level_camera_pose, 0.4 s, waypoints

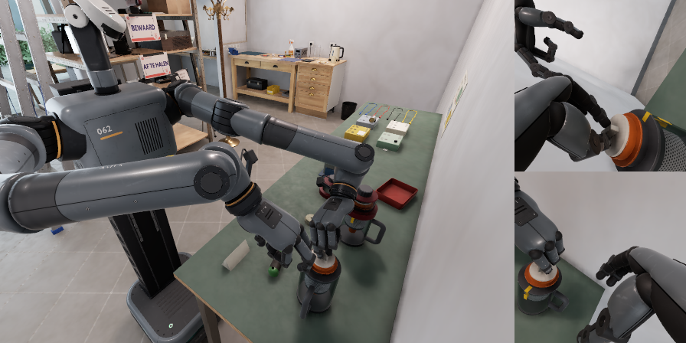R 48 390 298, 7 99 11, 86 -1 -51, 76, tips 17 1 124, 28 92 125, 6 93 124, -13 40 67. L 163 480 362, 5 89 -46, 73 28 63, 0, tips 15 -33 123, 24 -56 125, 6 -44 65, -13 -42 58. Camera 686, 0 56 83, 100 0 0
R512597325507599511586499449076t500500500i500500500m500500500r500500500 L541620341505589454573528563000t500500500i500500500m500500500r500500500

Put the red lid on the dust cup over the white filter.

L538605344505589454573528563014t502508501i501488500m500500509r500501508
